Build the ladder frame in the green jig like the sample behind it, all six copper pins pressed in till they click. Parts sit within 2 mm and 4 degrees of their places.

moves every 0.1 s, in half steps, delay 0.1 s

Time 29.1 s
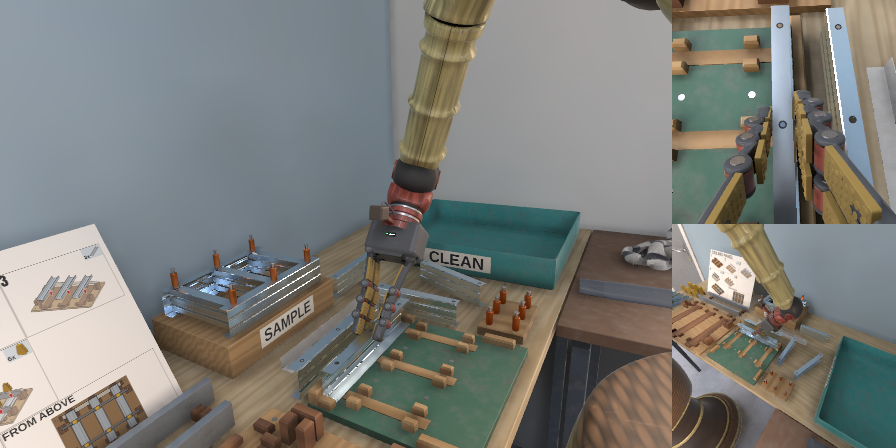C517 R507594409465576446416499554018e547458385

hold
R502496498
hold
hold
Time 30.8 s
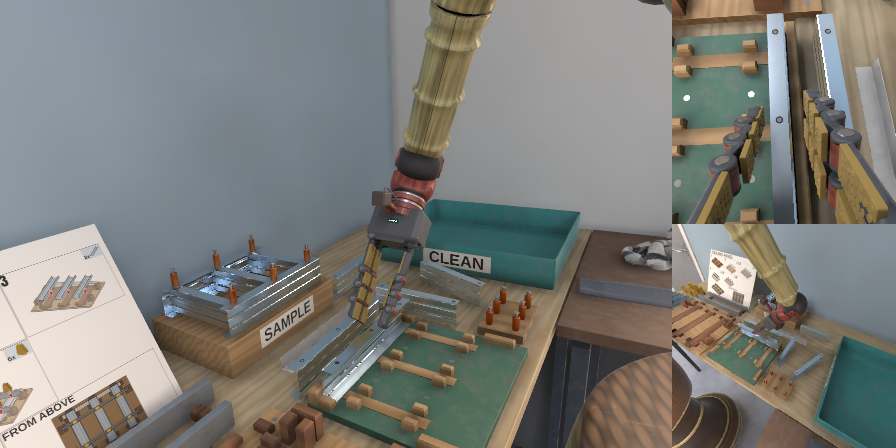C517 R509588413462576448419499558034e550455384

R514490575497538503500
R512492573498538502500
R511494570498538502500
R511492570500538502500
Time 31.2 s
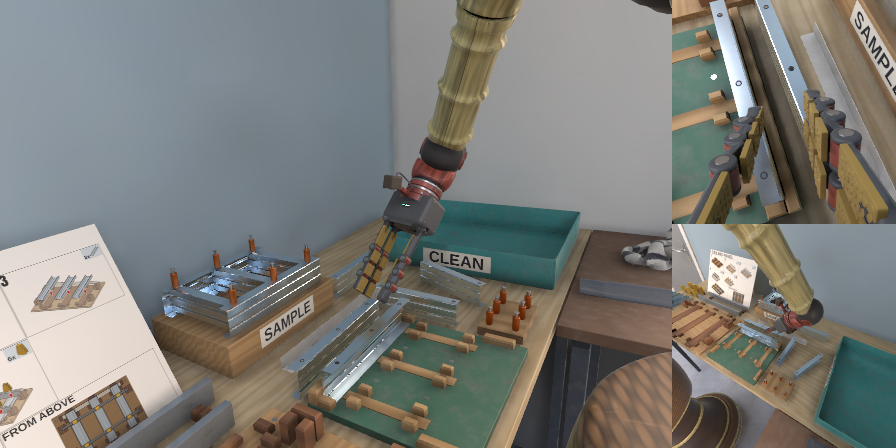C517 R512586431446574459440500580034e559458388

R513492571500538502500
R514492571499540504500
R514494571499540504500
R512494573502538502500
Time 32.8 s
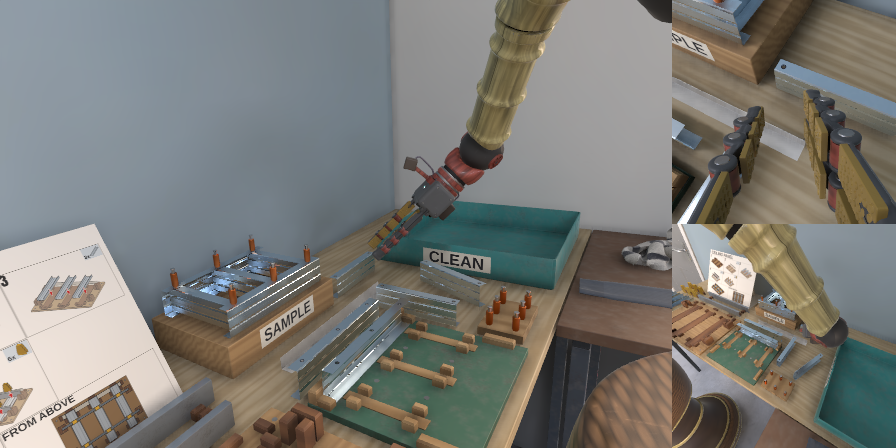C517 R518584471429570504506500600034e569463391

B493514500
B487525500
R504490491 B481536500
B477545500
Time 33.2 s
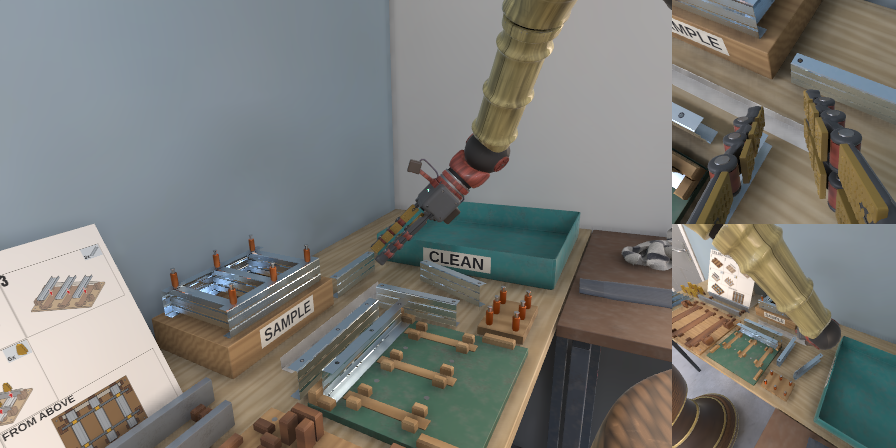C517 R519584463429570504506500600034e570462385

B474551500
B472554500
B471555500
B473553500
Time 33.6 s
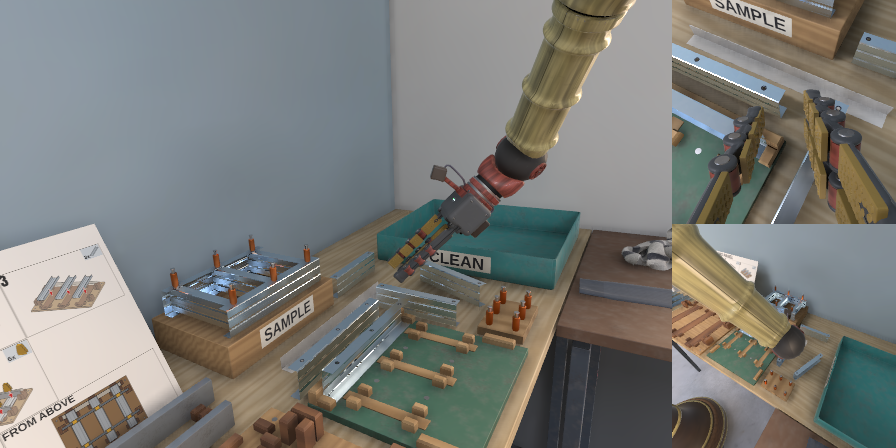C517 R527583435429570504506500600034e578463356

B475548500
B479541500
B484531500
B490520499
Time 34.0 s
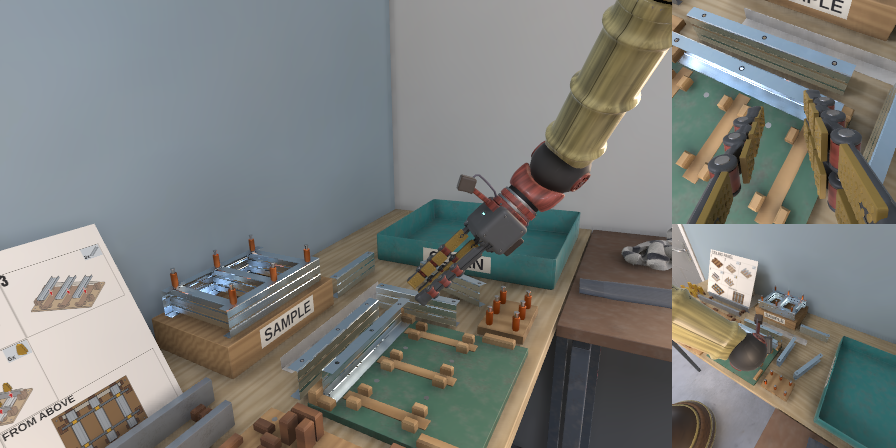C517 R532583417429570505506500600034e582463340

hold
hold
hold
hold
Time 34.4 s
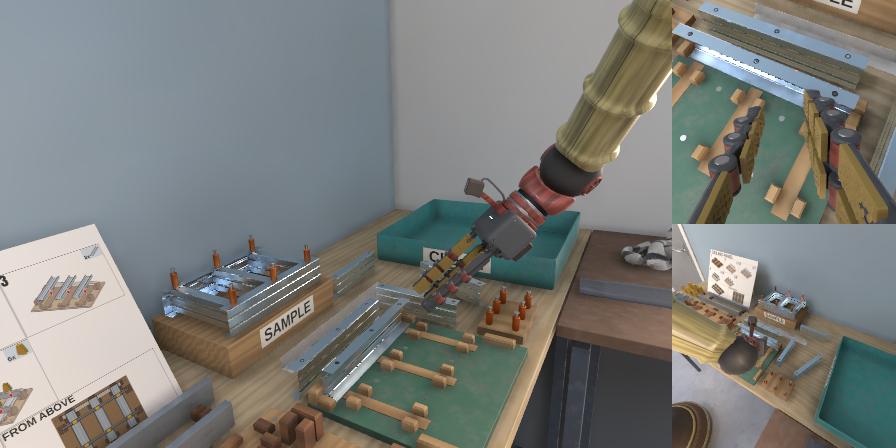C517 R533584415429570504507500600034e584464335

hold
hold
hold
hold
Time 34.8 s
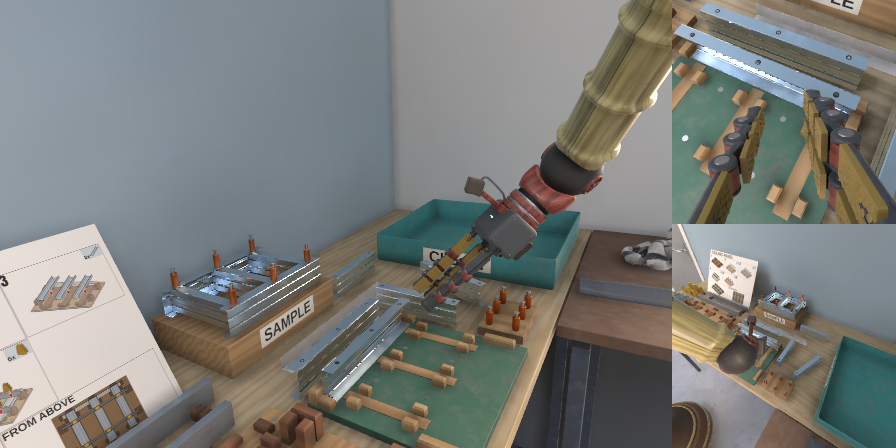C517 R533583414429570505507500600034e584463334

hold
hold
R506494512500508500500
R508492528500518502500
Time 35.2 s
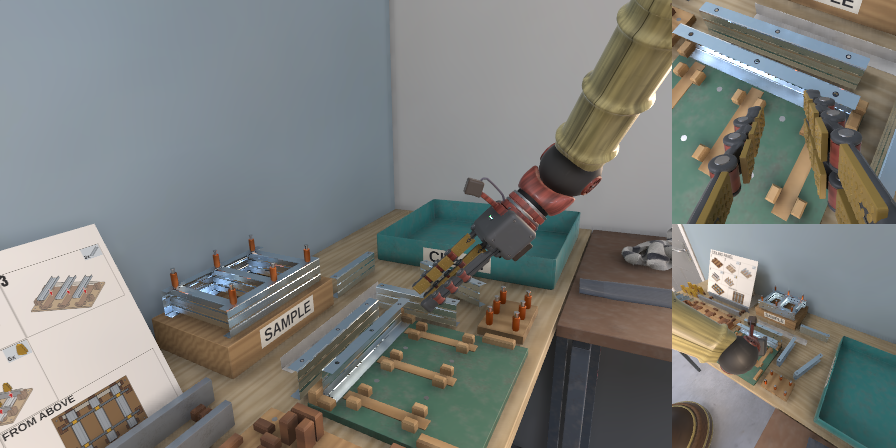C517 R533584415429570505507500600034e584463335

R512492548502528502500
R513494558502534502500
R516492565502536502500
R516492565502536502500
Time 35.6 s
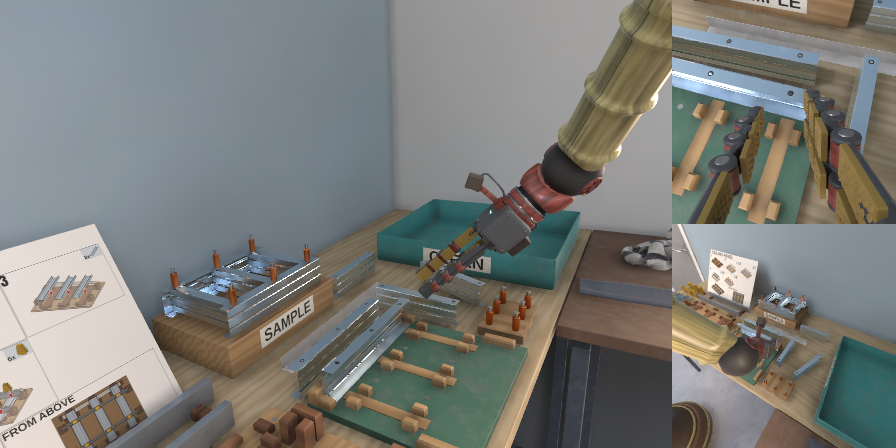C517 R535583426430569520528501596034e584463335

R516492563502536502500
R513492558502534502500
R512492546502528500500
R509494531502520500500
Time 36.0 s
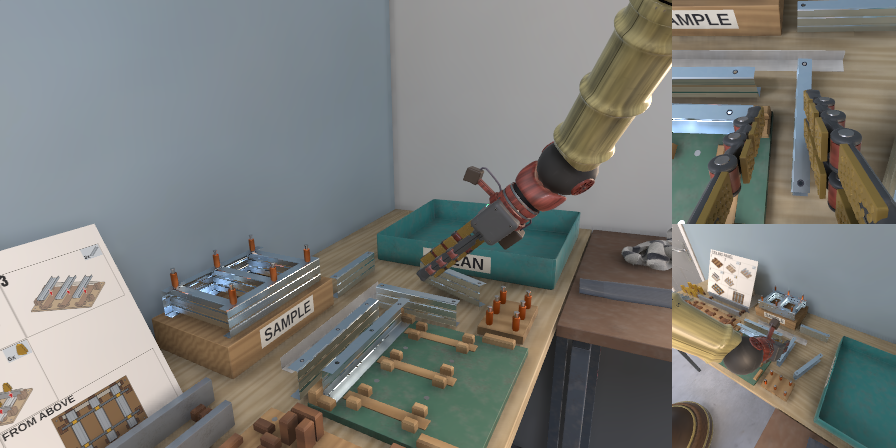C517 R538582440437568538552501586034e583465336

R505494513502512500500
R502496502
hold
hold
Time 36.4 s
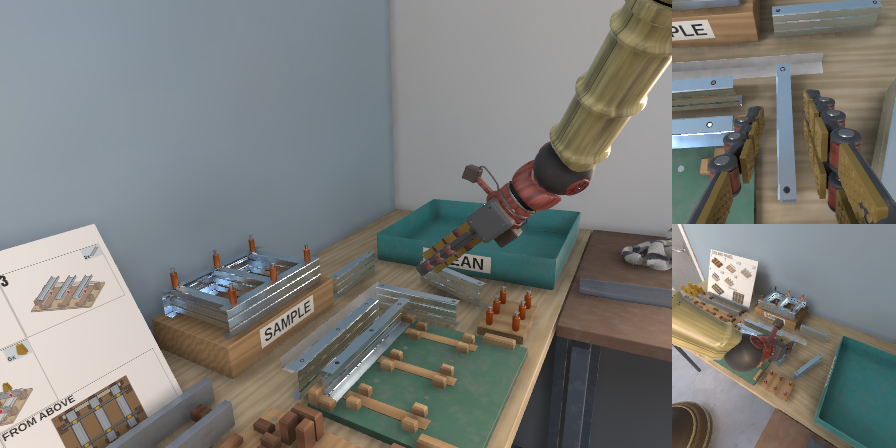C517 R538582443439567541556500583034e583465335

R494512501502500500497
R487530505
R484544509
R485540511500500500496
